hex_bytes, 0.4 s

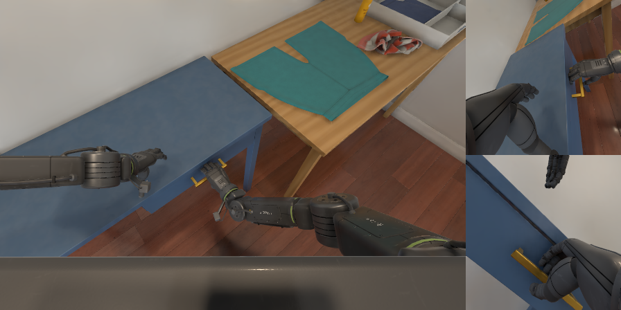R -96 734 337, -42 73 54, -45 -68 58, 28, tips 13 19 104, 18 62 105, 4 57 104, -10 61 102, -23 62 91. L -226 569 258, -3 99 -11, -26 -12 -96, 81, tips 12 25 94, 18 -104 95, 4 -103 96, -11 -104 93, -24 -100 76. Base. Head 0 60. Camera 779, 0 87 50, 100 0 0

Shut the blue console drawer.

7FC7AD7A380080080046C80176D8007FC8BD7F28028D17EC80089180080D8798077FD7FB802800800800003800800800800800800800800800800800800800800800800800800800800
